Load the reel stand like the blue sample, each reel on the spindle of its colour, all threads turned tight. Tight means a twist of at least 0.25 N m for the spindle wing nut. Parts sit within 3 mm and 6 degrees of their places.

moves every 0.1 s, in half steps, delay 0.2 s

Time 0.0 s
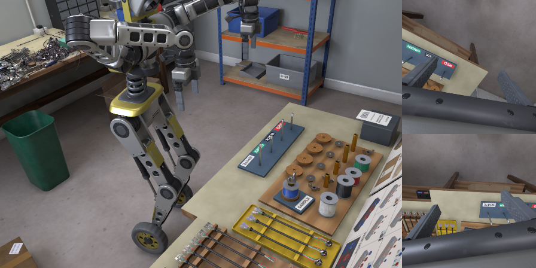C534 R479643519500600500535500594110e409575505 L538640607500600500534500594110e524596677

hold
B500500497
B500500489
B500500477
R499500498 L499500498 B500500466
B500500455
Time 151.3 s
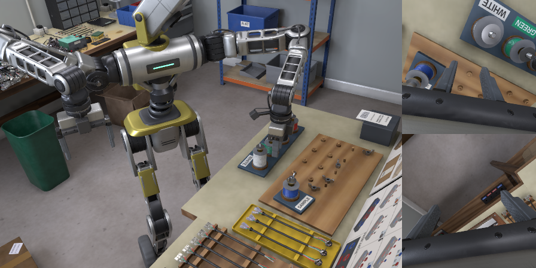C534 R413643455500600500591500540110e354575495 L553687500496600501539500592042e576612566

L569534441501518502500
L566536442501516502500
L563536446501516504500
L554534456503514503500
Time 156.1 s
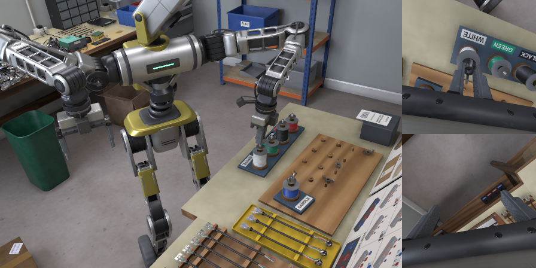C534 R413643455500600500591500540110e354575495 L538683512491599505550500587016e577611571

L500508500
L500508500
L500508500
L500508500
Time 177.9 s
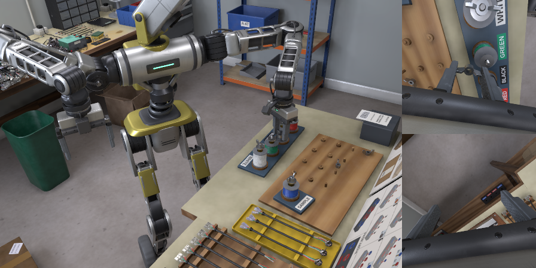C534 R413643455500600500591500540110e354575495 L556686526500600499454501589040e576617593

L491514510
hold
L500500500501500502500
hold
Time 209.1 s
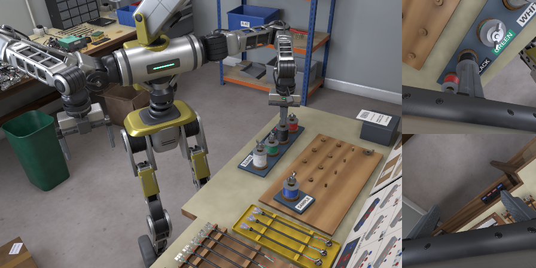C534 R413643455500600500591500540110e354575495 L562685544500600500402500522000e567623616

L510496543501480502500e465516542
L509488524500480500500
L511482502502484499500
L524484489
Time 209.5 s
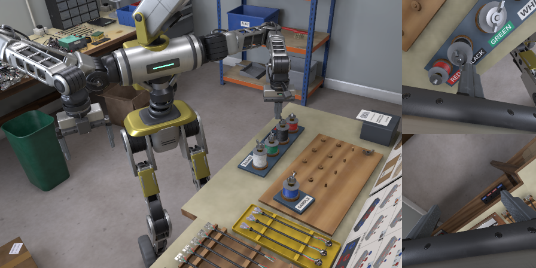C534 R413643455500600500591500540110e354575495 L560684553500600499400500506000e559627625

L525490488
L515496494
hold
hold
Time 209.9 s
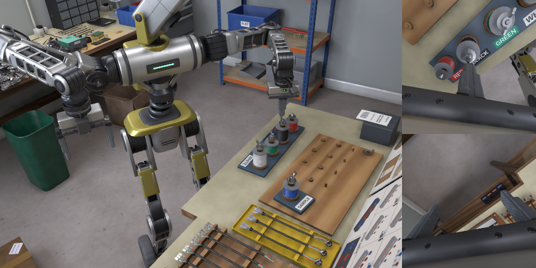C534 R413643455500600500591500540110e354575495 L564681552500600500400500499000e560627624

L500500494500500500527
L499500487
L501500485
L501502487
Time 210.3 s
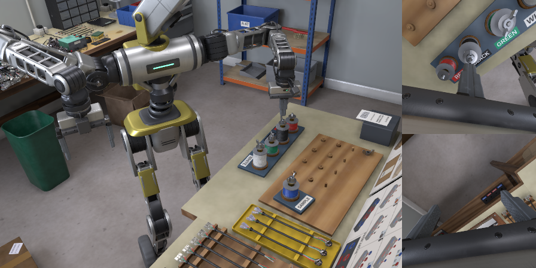C534 R413643455500600500591500540110e354575495 L564681551500600500400500499002e561627623

L500514494
L499526498
L500528500
L500522500
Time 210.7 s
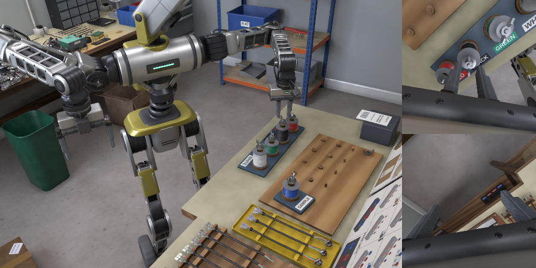C534 R413643455500600500591500540110e354575495 L564682549500600500400500499027e563626621

L500512500
hold
hold
L500500500
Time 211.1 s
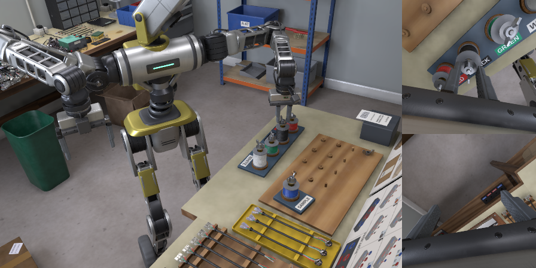C534 R413643455500600500591500540110e354575495 L564687549500600500400500499027e563625620

L500500500498500501473
hold
hold
hold
L500500500500506500500
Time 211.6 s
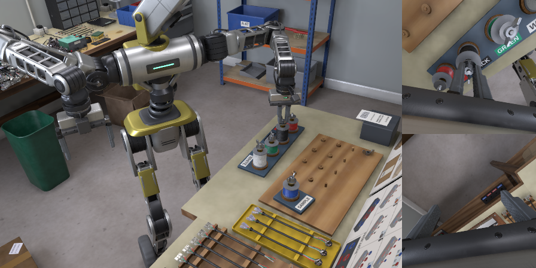C534 R413643455500600500591500540110e354575495 L564687549500600500400500499015e563625621

L500500500500544500500
L500502500500586500500e500504496
L500502500500604500500
L500502500500602500500
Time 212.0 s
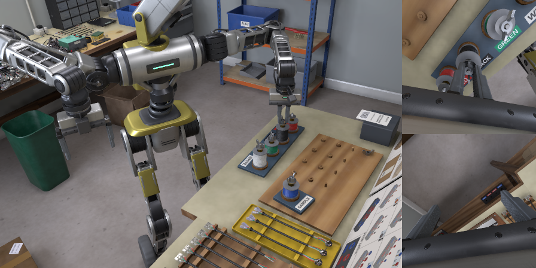C534 R413643455500600500591500540110e354575495 L564687549500600500402500522015e563625621

L502502499500588500500
L502502499500570500500
L502502499500562500500e500502500
L502502499500560500500
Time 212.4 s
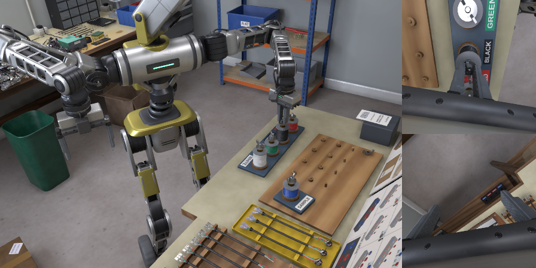C534 R413643455500600500591500540110e354575495 L564687549500600500439500579015e563624621

L502502499499560498500
L502502499499562498500
L502502499500562500500e499504503
L501502497500560500500
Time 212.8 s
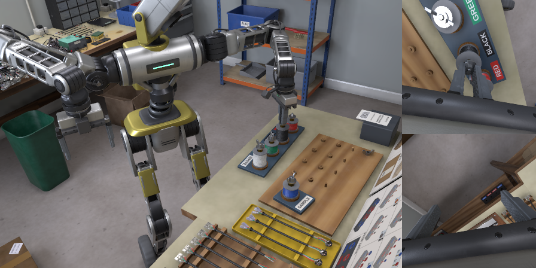C534 R413643455500600500591500540110e354575495 L564687549500600500479500598015e563624621

L501502497500546500500
L501502497500532500500
L501502497498526501500
L500500500500496500500
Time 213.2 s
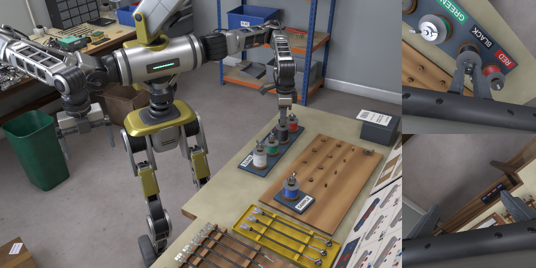C534 R413643455500600500591500540110e354575495 L564687549500600500514500599015e563624620

hold
hold
hold
hold
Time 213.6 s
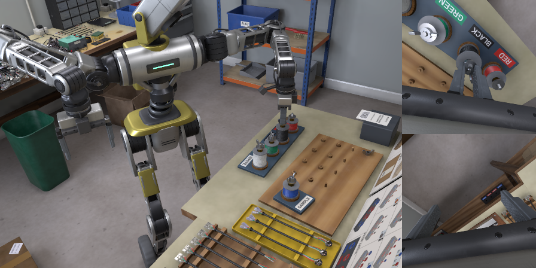C534 R413643455500600500591500540110e354575495 L564687549500600500515500599015e563624620

L500500500500498500525
hold
L500500500500500500500
hold
L504498499
